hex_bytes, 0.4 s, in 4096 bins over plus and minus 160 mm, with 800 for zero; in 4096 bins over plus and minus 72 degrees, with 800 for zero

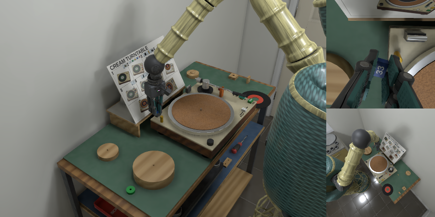R -48 850 1123, -1 100 0, 80 1 59, 17. Base. Camera 1042, -1 60 80, 100 1 0

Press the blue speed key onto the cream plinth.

6E3D3A7D38007FD9D1FFF800800800
